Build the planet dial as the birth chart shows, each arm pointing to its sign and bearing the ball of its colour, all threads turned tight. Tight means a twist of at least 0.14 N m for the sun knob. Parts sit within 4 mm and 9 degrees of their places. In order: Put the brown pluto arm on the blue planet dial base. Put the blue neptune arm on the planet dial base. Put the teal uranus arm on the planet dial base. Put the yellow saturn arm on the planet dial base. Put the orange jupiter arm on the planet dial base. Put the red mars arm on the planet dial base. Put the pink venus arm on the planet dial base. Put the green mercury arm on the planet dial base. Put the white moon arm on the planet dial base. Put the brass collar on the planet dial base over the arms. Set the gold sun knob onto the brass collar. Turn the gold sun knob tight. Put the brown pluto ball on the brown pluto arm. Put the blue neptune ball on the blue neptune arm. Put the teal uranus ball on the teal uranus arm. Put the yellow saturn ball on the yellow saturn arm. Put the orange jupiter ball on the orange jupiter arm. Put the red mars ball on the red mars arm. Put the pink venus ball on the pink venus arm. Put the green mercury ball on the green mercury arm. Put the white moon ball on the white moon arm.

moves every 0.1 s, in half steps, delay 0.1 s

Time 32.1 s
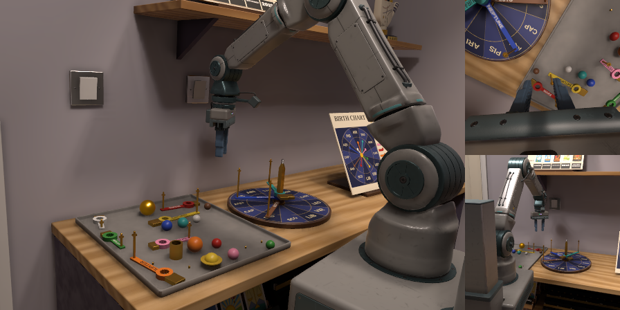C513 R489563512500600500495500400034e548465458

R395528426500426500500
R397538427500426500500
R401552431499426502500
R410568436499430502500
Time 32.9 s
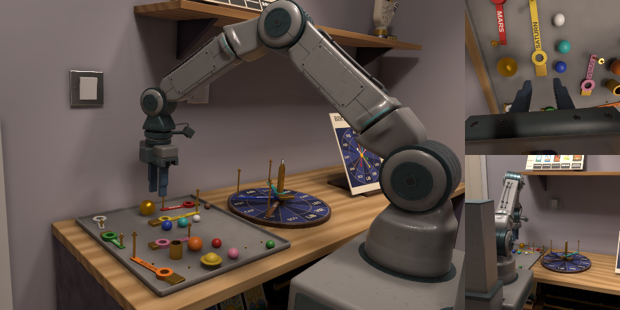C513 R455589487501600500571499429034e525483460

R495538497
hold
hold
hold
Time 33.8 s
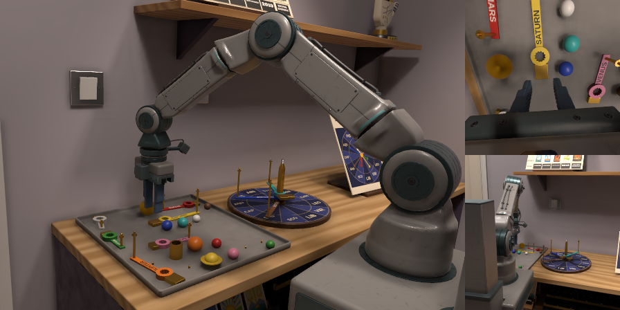C513 R454597487500600500571500429034e522488461

R498552504
R499534502
R500516500
hold
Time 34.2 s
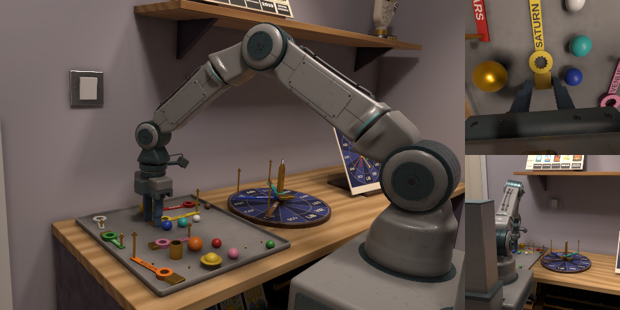C513 R454605487500600500570500428034e519492463

hold
R500500500500500500466
hold
hold
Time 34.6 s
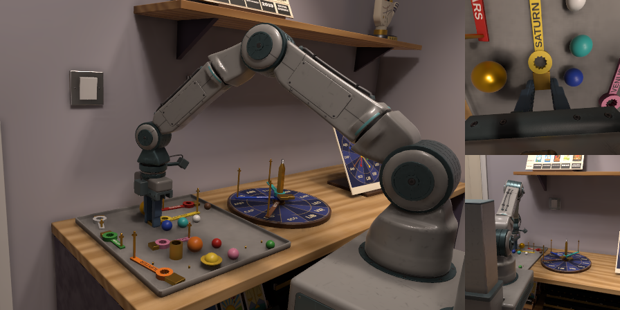C513 R454605487500600500570500428025e519492463

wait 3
R503470499
R509436505500504500500
R525400516502514501500
R545388530500526500500
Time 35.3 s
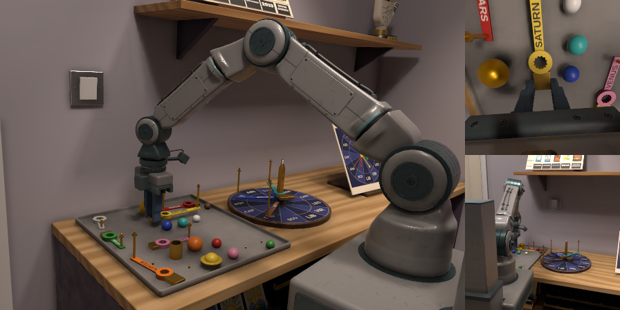C513 R455597488500600500568500427025e524485461

R568392547500538500500
R584408558498544499500
R597426565498548499500
R604438569500548500500
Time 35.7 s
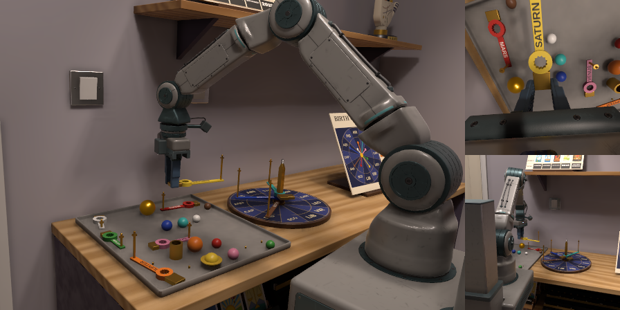C513 R470576498500600500546500411025e538472460

R606450572500548500500
R610458574500548500500
R610468574499546497500
R611474575501546498500
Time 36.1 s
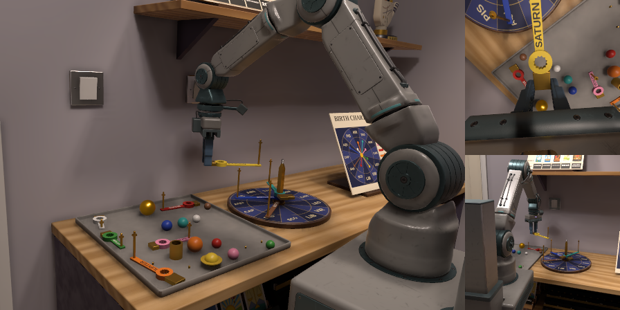C513 R492566514499600500513500401025e550465460

R612480578500548500500
R614486579500546500500
R614494579500538500500
R610500574501530498500
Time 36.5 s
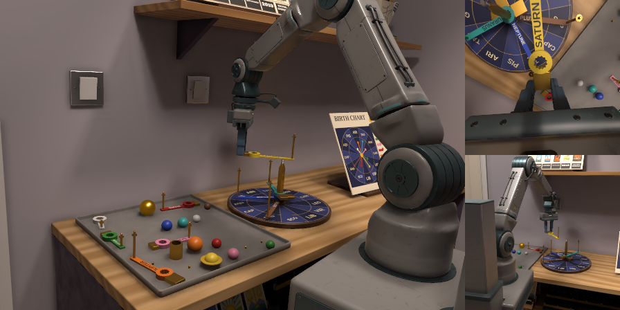C513 R515563530500600500480500402025e558464464

R591508562501518498500
R564514545
R533510523
R512502507500500500500
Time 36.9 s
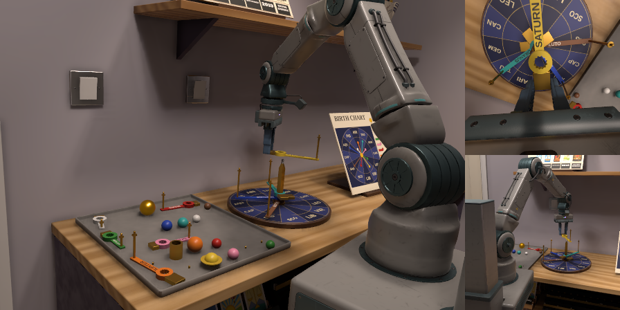C513 R532565542500600500469500405025e563466469

hold
R498500499
hold
hold
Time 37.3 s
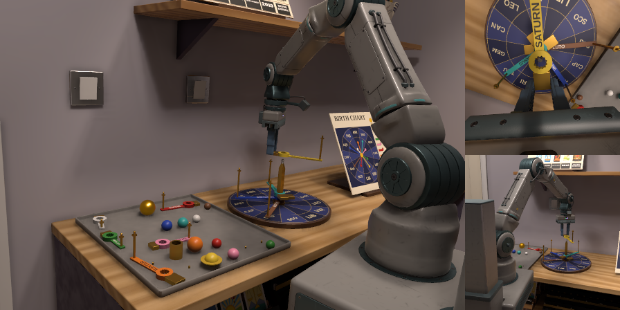C513 R532565542500600500469500405025e563466469

R500514500500498500500
R500530500500496500500
R499542502
R499546502
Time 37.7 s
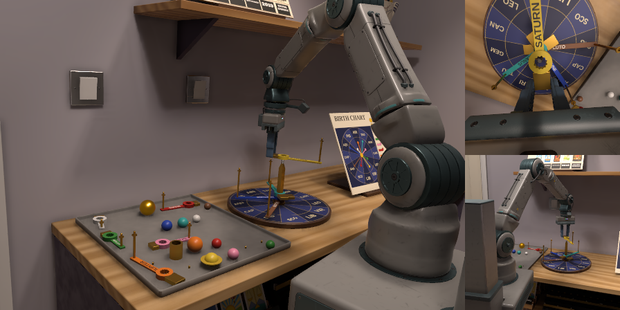C513 R532569542500600500471500404025e562467471

R500556500
R502568501
R500578500
R500580500
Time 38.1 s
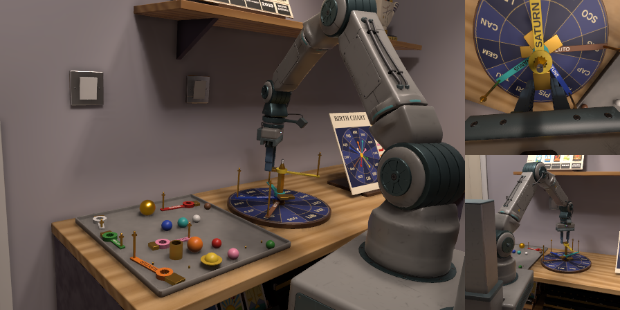C513 R532581542500600500471500404025e560472476

R500566500
R500544500
R500522500
hold
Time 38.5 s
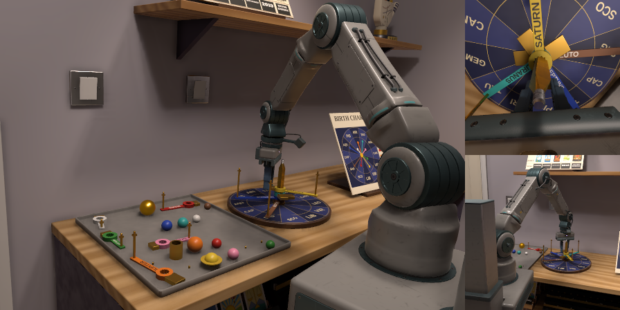C513 R532594542500600500471500404025e558477480

hold
R500504500500500500514
hold
hold
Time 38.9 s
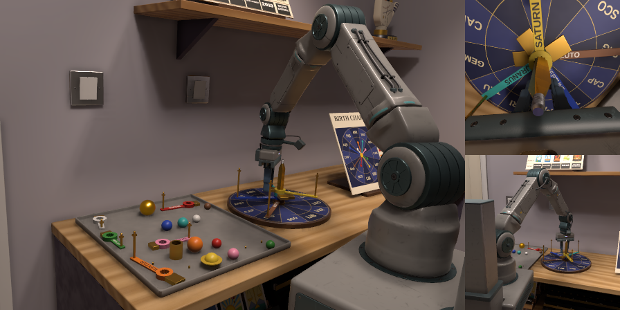C513 R532594542500600500471500404039e558477480

hold
hold
R498498499
hold
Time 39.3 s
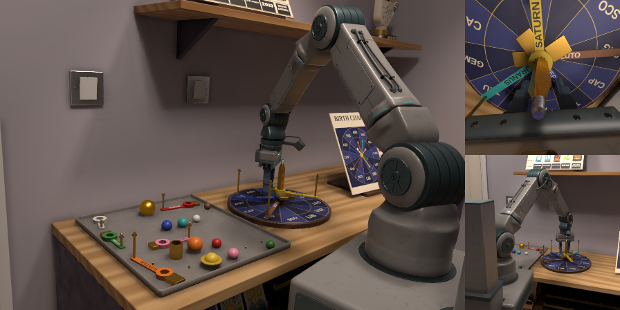C513 R532594542500600500471500404039e558477480

hold
hold
R500472500
R497446494
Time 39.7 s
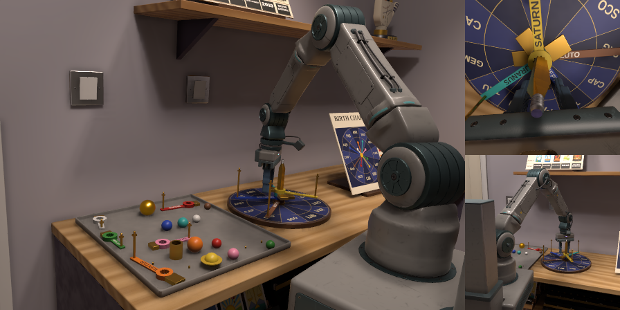C513 R532594542500600500471500404039e558477480

R474444456500502500500
R449466415
R432484392500506500500
R430490386500510500500
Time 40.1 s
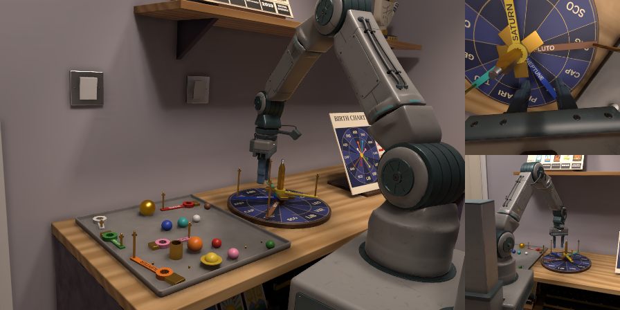C513 R523584528500600500469500405039e556468468

R430496386500512500500
R429498385498512499500
R430500386498514499500
R432500387500514500500e466486438
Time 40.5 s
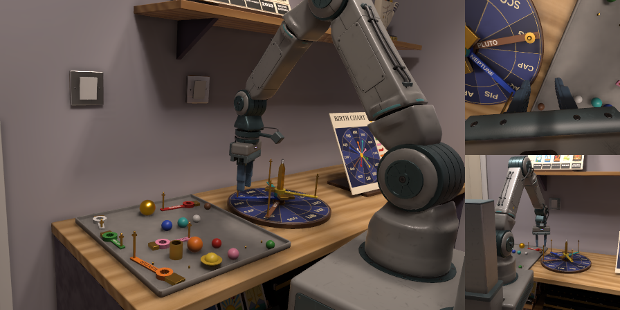C513 R509584504500600500460500408039e550463456

R430502386500514500500
R429504385500512500500
R429504388500512500500
R432506387497512501500
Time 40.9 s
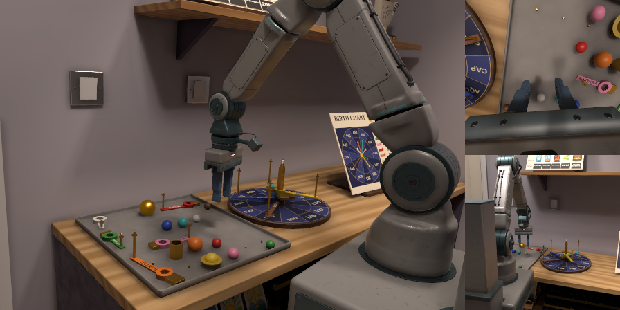C513 R495584480500600501452501412039e543461443

R430508386497514501500
R429510388500514500500
R428510387500512500500
R429514385500510500500
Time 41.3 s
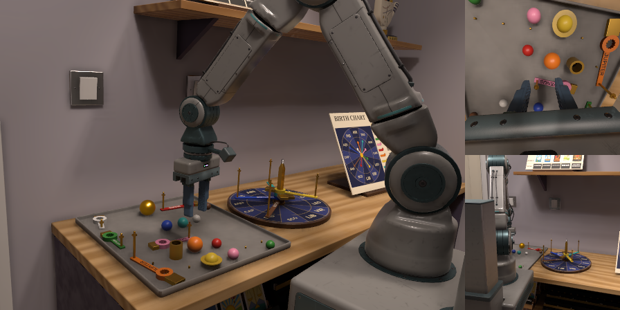C513 R480586457500600500444500417039e536462433

R432522387500510500500
R436526393
R450532417499504502500
R467534448
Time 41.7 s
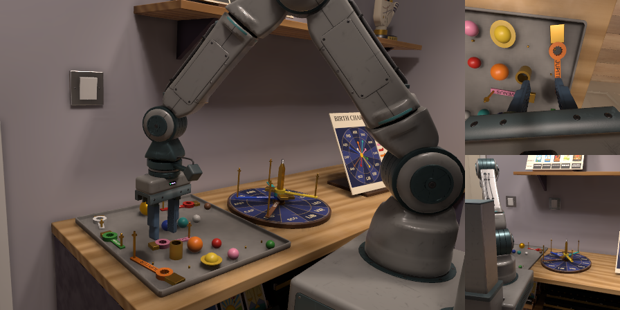C513 R468591435500600501440501420039e527467423

R485524478
hold
R500500500
hold
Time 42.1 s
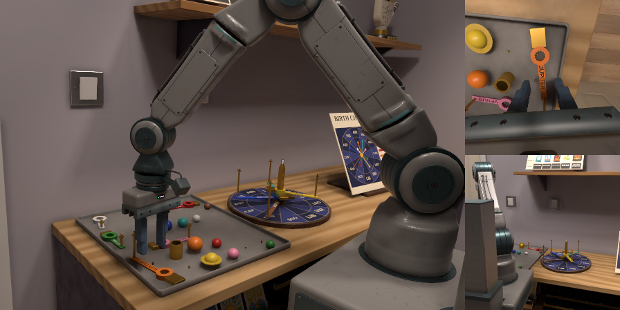C513 R466594432500600500440500420039e524470422

R500504500500500500489
R502524501
R502546501
R502554501
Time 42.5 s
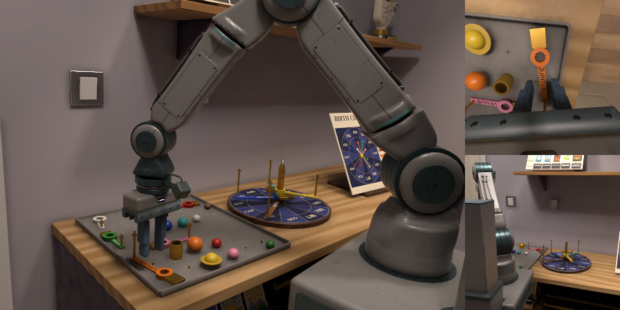C513 R466599432500600500439500420028e522472422

R502546501
R502526501
hold
R500500500
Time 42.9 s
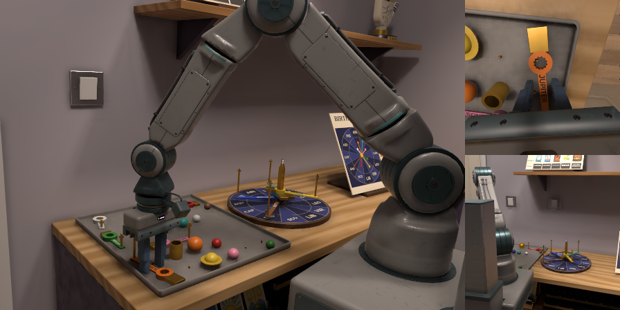C513 R466605432500600500439500420028e518475423

hold
R500500500500500500472
hold
hold
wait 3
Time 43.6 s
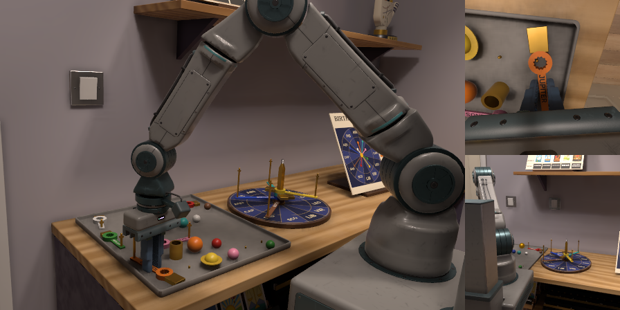C513 R466605432500600500439500420012e518475423

hold
hold
R501472503
R505440507
R517410528
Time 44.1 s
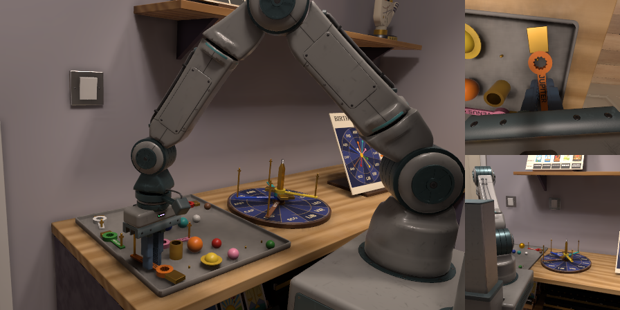C513 R466600433499600500440500420012e521472423

R533400552498502499500
R545406575498504499500
R556420588500506500500
R561436596501506498500
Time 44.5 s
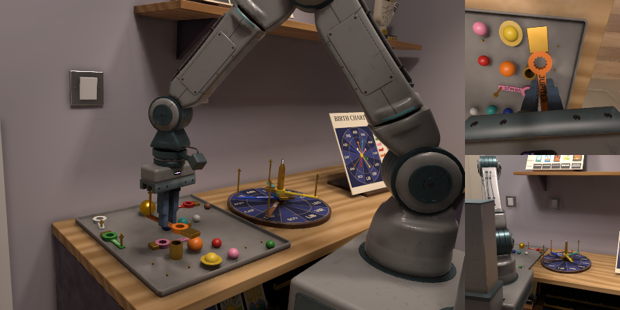C513 R475581447499600500438500422012e536461427

R563446601501506498500
R564454607498506499500
R568460608498506499500
R567468610500506500500
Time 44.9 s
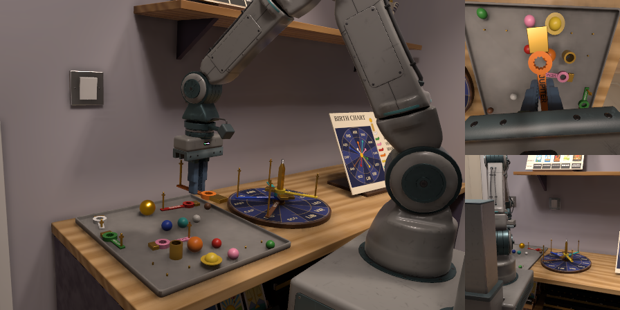C513 R488571468500600499434499425012e547456434

R567472610501506498500
R567476610501506498500
R569478611500506500500
R568482613500506500500
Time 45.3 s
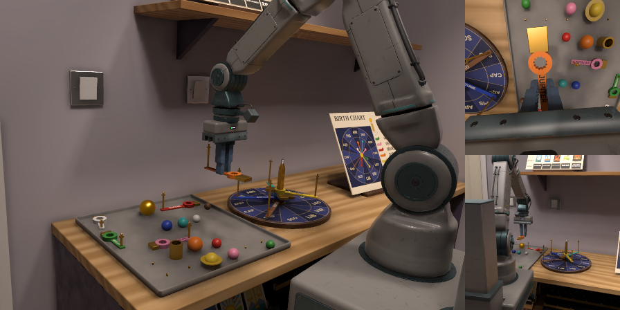C513 R502566491500600500431500427012e553456441

R568486613500506500500
R568490613500506500500
R570492614502506501500e502518547
R570494614502506501500
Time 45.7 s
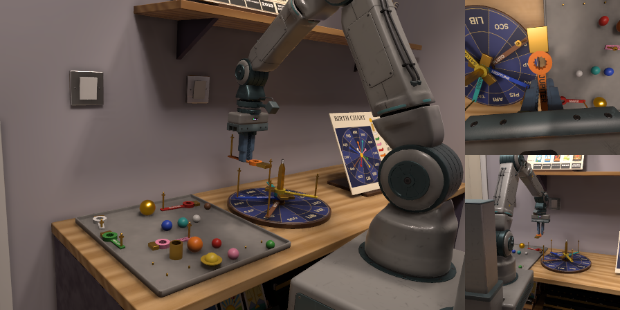C513 R516564515500600499428499430012e554458450

R568496613501506498500
R571500612
R566504608500502500500
R555508587
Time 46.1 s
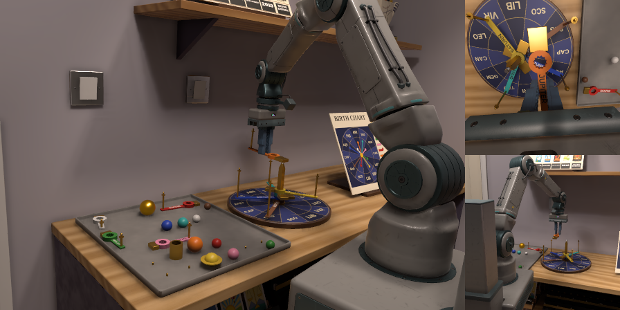C513 R530564538500600499426500432012e555465464

R539512562
R518508530
hold
R498498499
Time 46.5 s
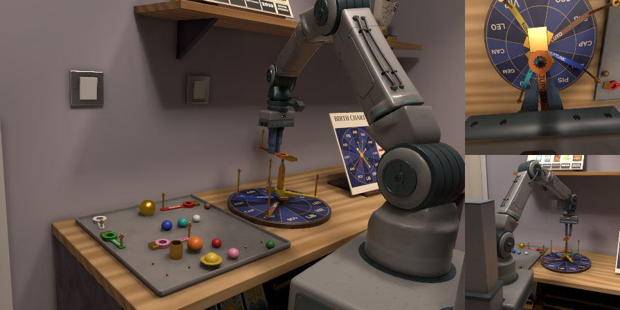C513 R535565547500600500426500432012e556469470

hold
R500502500
R501514498
R500528496
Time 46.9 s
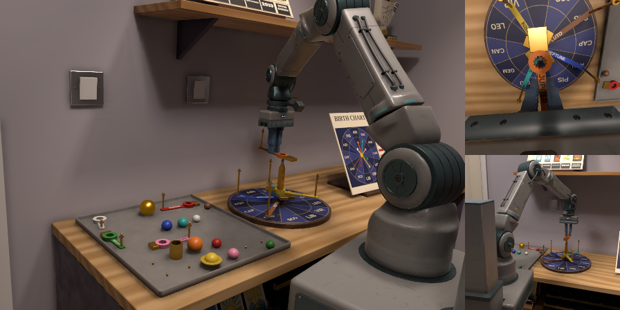C513 R535566546500600500426500432012e556469470

R499538497
R500542500
R502550501
R502560501
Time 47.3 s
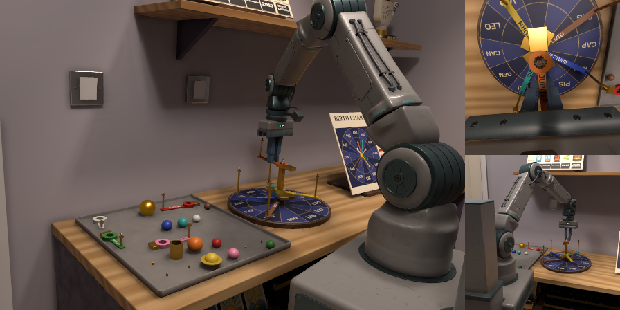C513 R535575546500600500426500433012e555472473

R499570502
R499572502
R499558502
R497538501
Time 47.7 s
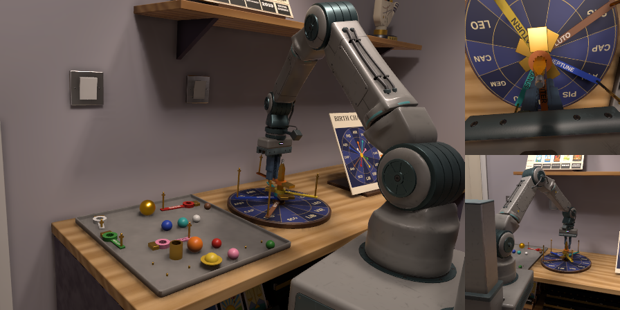C513 R535589546500600499426500433012e552477478

R497516501
hold
hold
hold
R497502501502500501510
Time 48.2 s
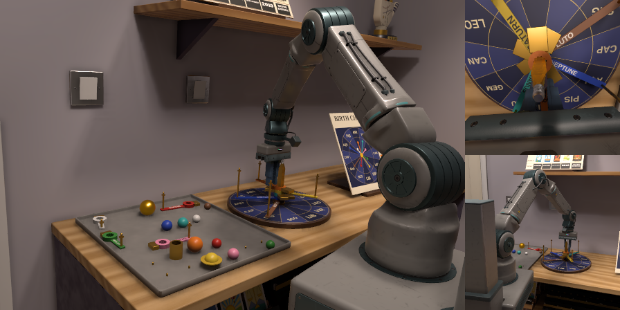C513 R535591546500600499426500433012e552478479

R497502501502500501507
hold
R501500498
R503498499
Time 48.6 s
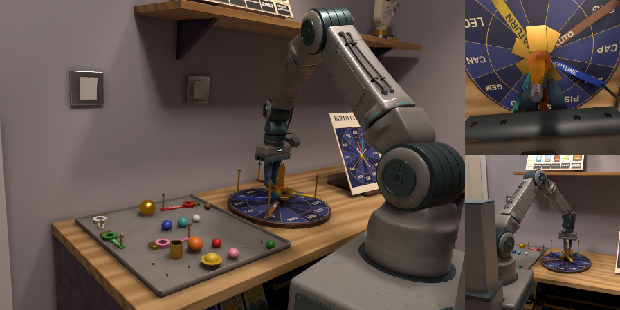C513 R535591546500600500426500433019e552478479

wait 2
R500500500
hold
R498486499500502500500
R497458498500506500500
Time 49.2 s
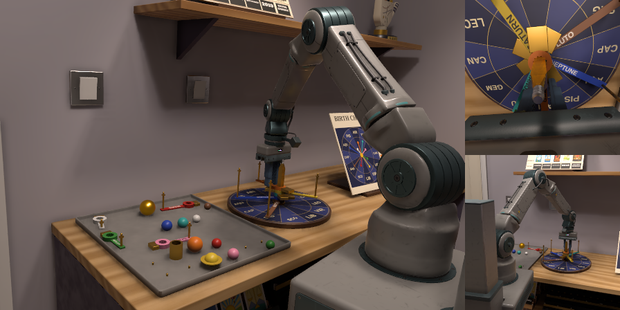C513 R535591546500600500426500433019e552478478

R478428495500524500500
R448410487500552500500
R417416477500576500500
R393436471498592499500
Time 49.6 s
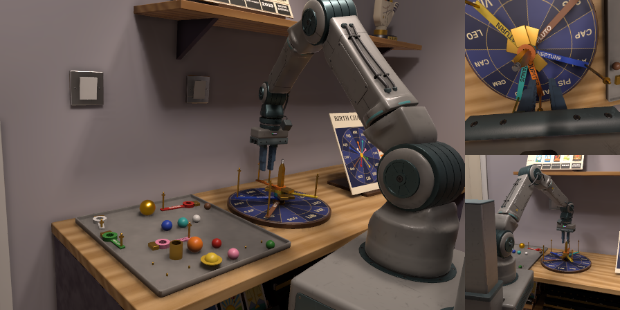C513 R525574544500600500408500460019e548472470

R378464469498600499500
R372490468498602499500
R374516467500602500500
R380538470500602500500
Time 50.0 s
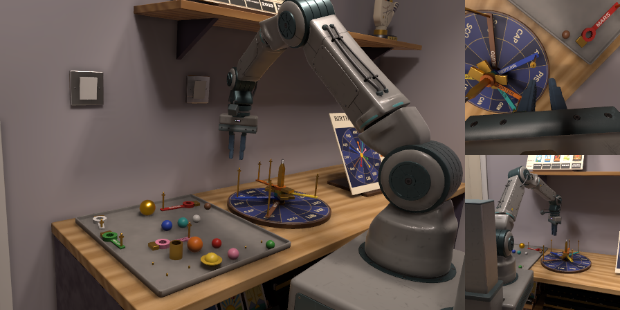C513 R500571537500600500405500530019e533478463

R393564475500596500500e417568481
R411588478500586500500
R438594484500564500500
R468582492500536500500
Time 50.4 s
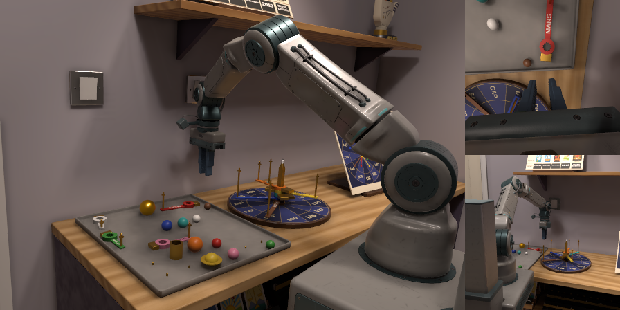C513 R481587532501600500438501579019e518492460

R489556499
R498526499
R500506500501500503500
hold
